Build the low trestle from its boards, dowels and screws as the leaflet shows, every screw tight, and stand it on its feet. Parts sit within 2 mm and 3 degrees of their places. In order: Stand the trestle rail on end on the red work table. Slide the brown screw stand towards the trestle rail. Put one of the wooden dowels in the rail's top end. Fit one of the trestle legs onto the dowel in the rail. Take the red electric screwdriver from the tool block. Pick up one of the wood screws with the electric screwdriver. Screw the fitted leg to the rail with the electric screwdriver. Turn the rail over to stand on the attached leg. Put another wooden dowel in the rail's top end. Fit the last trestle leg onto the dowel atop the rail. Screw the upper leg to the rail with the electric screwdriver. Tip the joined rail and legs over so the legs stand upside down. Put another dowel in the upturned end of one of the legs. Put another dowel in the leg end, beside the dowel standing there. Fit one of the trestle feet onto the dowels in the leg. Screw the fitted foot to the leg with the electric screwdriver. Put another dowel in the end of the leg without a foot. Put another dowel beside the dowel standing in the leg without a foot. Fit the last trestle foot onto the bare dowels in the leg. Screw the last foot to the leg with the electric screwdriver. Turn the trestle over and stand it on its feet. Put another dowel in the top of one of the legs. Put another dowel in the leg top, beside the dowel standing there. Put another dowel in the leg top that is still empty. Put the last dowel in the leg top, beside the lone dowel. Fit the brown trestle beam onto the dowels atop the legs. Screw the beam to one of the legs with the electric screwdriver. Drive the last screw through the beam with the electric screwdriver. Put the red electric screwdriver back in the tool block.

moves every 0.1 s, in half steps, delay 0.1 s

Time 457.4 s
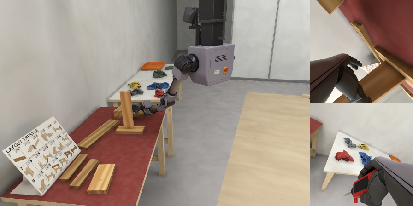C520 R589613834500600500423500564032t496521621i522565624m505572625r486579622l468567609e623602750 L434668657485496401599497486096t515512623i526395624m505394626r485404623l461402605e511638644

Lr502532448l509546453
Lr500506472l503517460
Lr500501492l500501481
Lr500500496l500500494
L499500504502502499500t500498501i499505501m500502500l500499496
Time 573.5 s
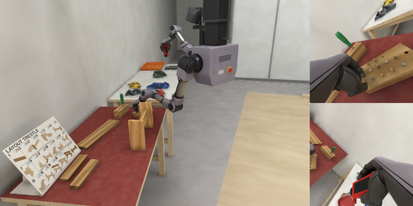C520 R517560795496599514401494514032t494520621i522563623m505571625r486578622l468566610e576562733 L447683705492600499577505436015t515468625i522438625m505438625r489460566l473462560e524644632

Rr503492499l503500500 L498510501
Rr503492499l503500500
Rr503492499l503500500
Rr503492499l503500500 Lt500497500i500502500m500502500
Rr503492499l503500500 Lt500494500i499505500m500505500
Rr503492499l503500500 Li499505500m500505500
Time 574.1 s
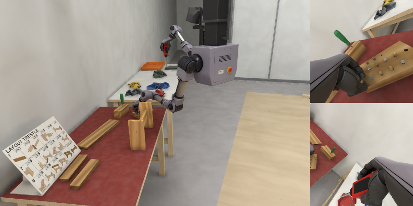C520 R517560795496599514401494514032t494520621i522563623m505571625r486578622l468566610e576562733 L446684705492600499577506436012t515466625i522439625m505439625r489460566l473462560e525644631

Rr503492499l503500500 Lt500495500i499506500m500505500
Rr503492499l503500500 Lt500495500i499506500m500505500
Rr503492499l503500500 Lt500495500i499506500m500506500
Rr503492499l503500500 Lt500496499i500502499m500502499
Rr503492499l503500500 Lt501492496i500502498m500503497r500500497l500500498
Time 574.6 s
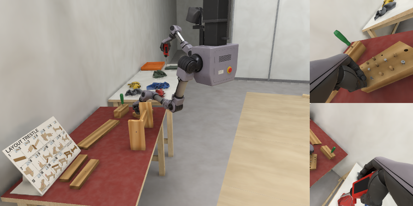C520 R517560795496599514401494514032t494520621i522563623m505571625r486578622l468566610e576562733 L446684705492600499577506436000t515461625i521447626m505445627r489460566l473462560e525644631

Rr503492499l503500500 Lt501491496m500503497
Rr503492499l503500500 Lt500495498i500500499m500503498r500500497l500500497
Rr503492499l503500500 Lr500500497
Rr503492499l503500499 Lr500500497l500500498
Rr503492499l503500499 Lr500500497l500500498
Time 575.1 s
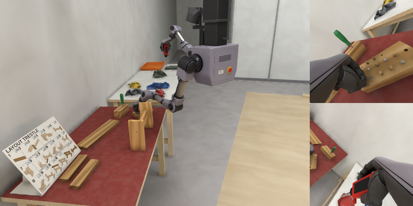C520 R517560795496599514401494514032t494520621i522563623m505571625r486578622l468566610e576562733 L446684705492600499577506436000t515460624i521447624m505444625r489460562l473462556e525644631

Rr503492499l503501500
Rr503492499l503501500 Lr500499498l500499498
Rr503492499l503501500
Rr503492499l503500500
Rr503492499l503500500
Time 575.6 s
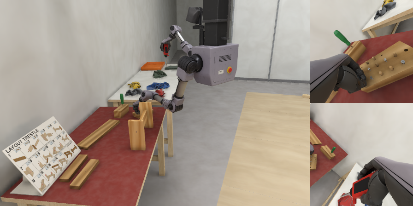C520 R517560795496599514401494514032t494520621i522563623m505571625r486578622l468566610e576562733 L446684705492600499577506436000t515460624i521447624m505444625r488459558l473461553e525644631

Rr503492499l503500500
Rr503492499l503500500 L500484500
Rr503492499l503500500 L500464500
Rr503492499l503501500 L497440499
Rr503492499l503501500 L496422495500498500500
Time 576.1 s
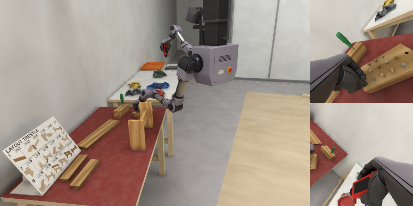C520 R517560795496599514401494514032t494520621i522563623m505571625r486578622l468566610e576562733 L446680705492600499577506436000t515460624i521447624m505444625r488459558l473461553e524644632

Rr503492499l503501500 L491420476500494500500
Rr503492499l503500500 L488426453500490500500t499495498i500501500m500505498r500499500l500499499
Rr503492499l503500500 L483436436501488502500t499494498r500499499
Rr503492499l503500500 L481440430501486502500t500493498i500502500m500506497l500499499
Rr503492499l503500500 L481446435501488502500r500499498l500499499
